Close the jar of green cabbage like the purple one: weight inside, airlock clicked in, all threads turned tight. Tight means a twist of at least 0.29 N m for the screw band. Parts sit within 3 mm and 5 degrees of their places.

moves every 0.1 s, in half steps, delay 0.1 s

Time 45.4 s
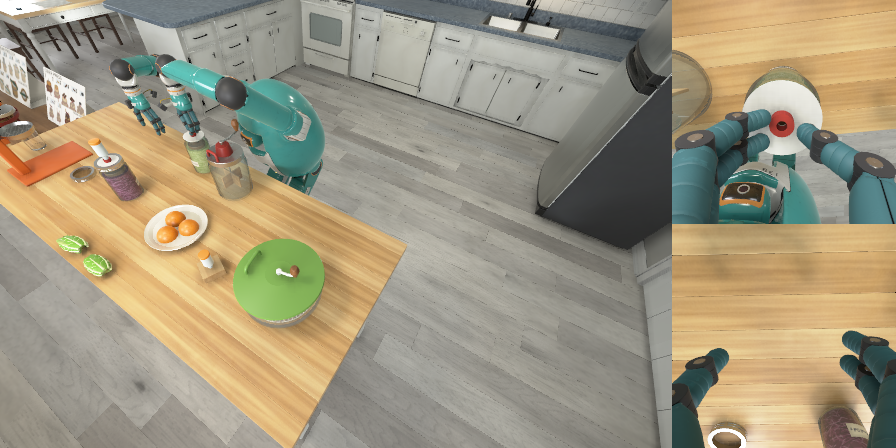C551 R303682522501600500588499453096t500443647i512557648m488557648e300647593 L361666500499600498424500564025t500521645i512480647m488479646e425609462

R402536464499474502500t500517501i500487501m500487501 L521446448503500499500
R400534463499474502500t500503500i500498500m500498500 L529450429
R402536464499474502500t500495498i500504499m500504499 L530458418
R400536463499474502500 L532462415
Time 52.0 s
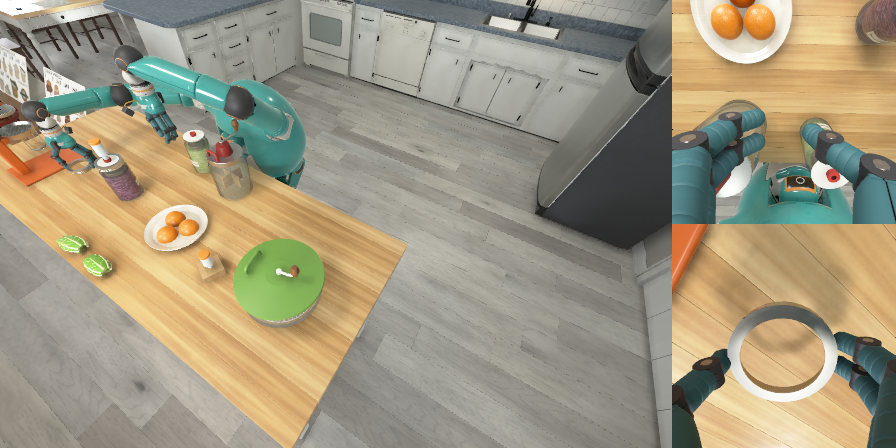C551 R243700480500600499597500523084t500447646i512549646m488548646e275658545 L363646455500600500416500555032t500525645i512476647m488476646e433609448

R586432516500448500500e494470537
R594438516502448501500e498464533
R596446515503448499500e501462528
R599448514501448498500e506456523 Le500500500
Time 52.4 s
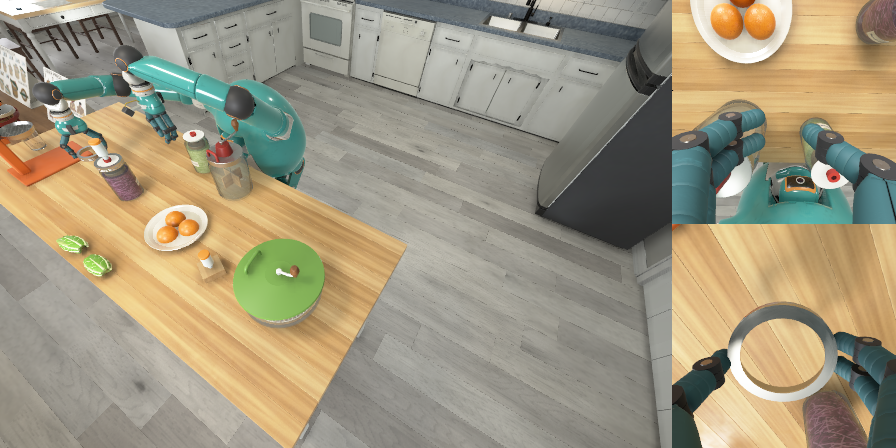C551 R262685483499600499581502558084t500447646i512549646m488548646e274651553 L363646455500600500416500555032t500525645i512476647m488476646e433609448

R603458516501448498500e505466521
R603456516501448498500e509460514
R603460516501448498500e510464503
R604464517501448498500e508476498
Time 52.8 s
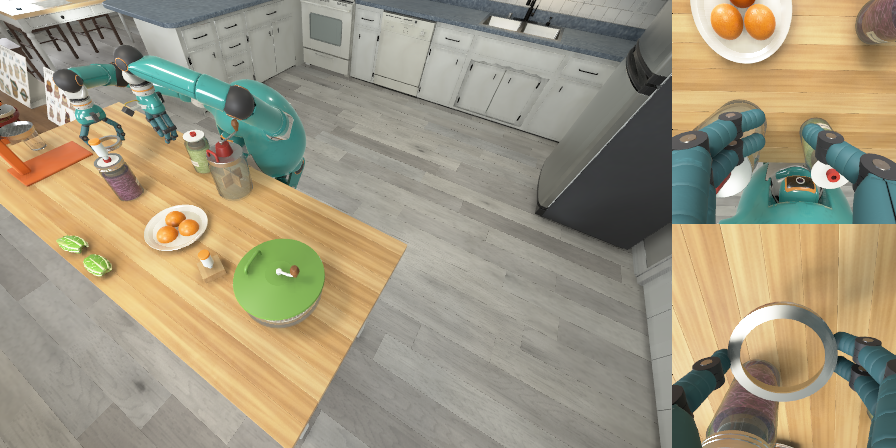C551 R284675487499600500553501585084t500447646i512549646m488548646e275642557 L363646455500600500416500555032t500525645i512476647m488476646e433609448

R606466518501448498500e512468495
R607468516501448498500e515466485
R607470516501448498500e515472476
R607474516501448498500e515480467
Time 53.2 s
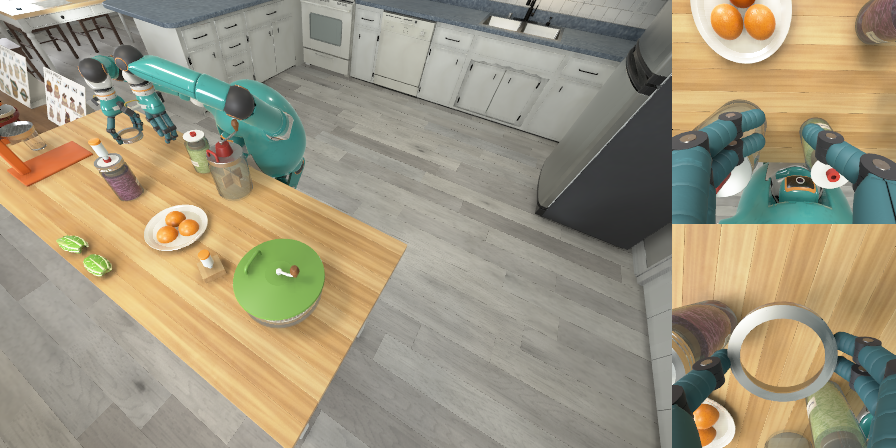C551 R307668491499600500516500599084t500447646i512549646m488548646e278635556 L363646455500600500416500555032t500525645i512476647m488476646e433609448

R607474516500448500500e518480462
R609478517500448500500e523480453
R609480517501448498500e527478449
R609482517501448498500e534474445
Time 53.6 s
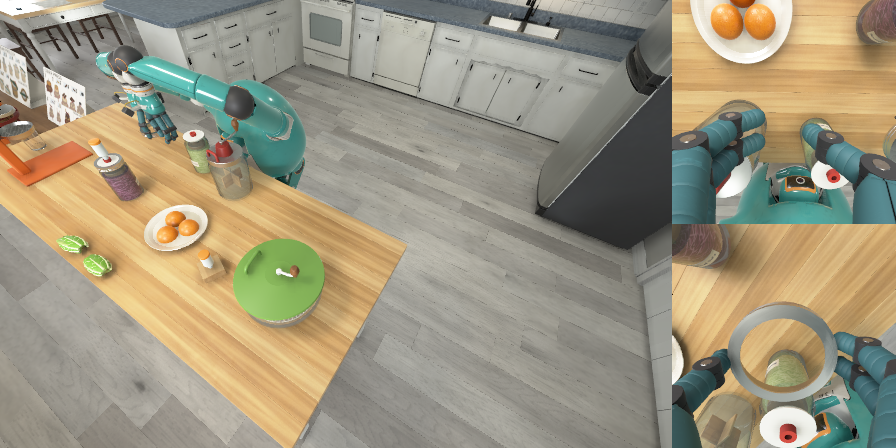C551 R330663495499600499477500597084t500447646i512549646m488548646e282631548 L363646455500600500416500555032t500525645i512476647m488476646e433609448

R609486517501448498500e539476439
R603492516500452500500e542480438
R590500514500458500500e541484445
R570504510501468498500e533488459
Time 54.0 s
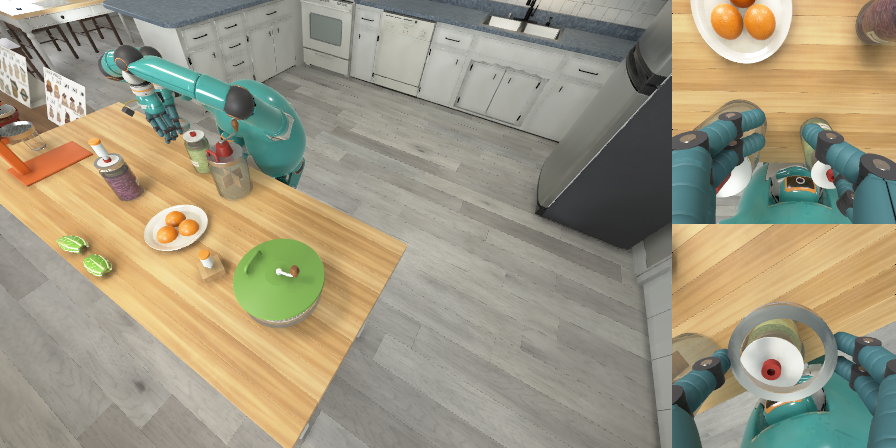C551 R353661499499600499443500582084t500447646i512549646m488548646e290625535 L363646455500600500416500555032t500525645i512476647m488476646e433609448

R546506506501478498500
R523508503501488498500
R508504502
hold
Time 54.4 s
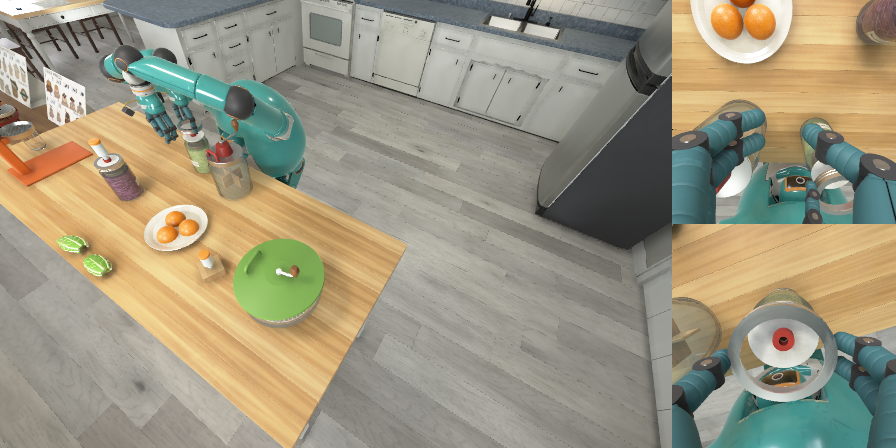C551 R362662500499600500432500573084t500447646i512549646m488548646e296624528 L363646455500600500416500555032t500525645i512476647m488476646e433609448

R500500500500500500500
hold
R498504499
R498512499
R498524499
R499534502
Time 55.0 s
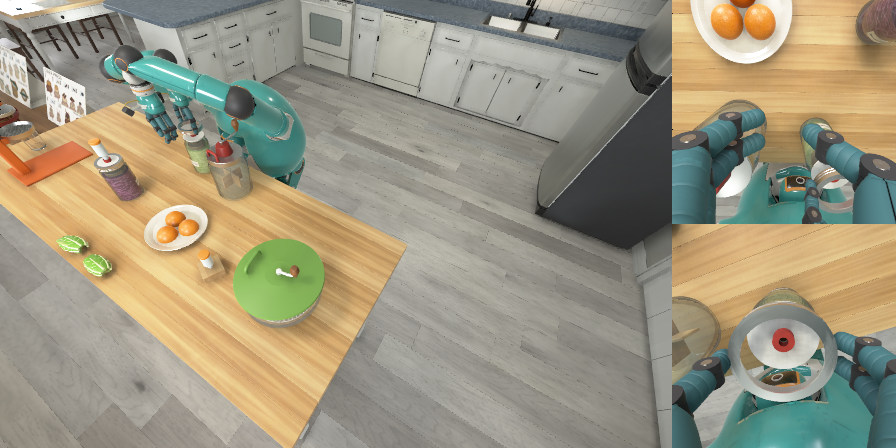C551 R362663500500600500432500573084t500447646i512549646m488548646e295624528 L363646455500600500416500555032t500525645i512476647m488476646e433609448

R499534502
R498526499
R500520500
R500516500
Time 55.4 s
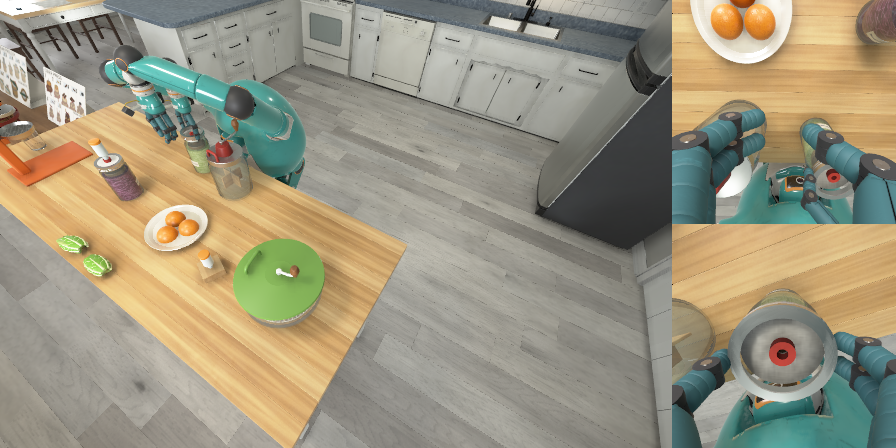C551 R361670500500600500432500573084t500447646i512549646m488548646e294628527 L363646455500600500416500555032t500525645i512476647m488476646e433609448

R500510500
hold
R500502500
hold
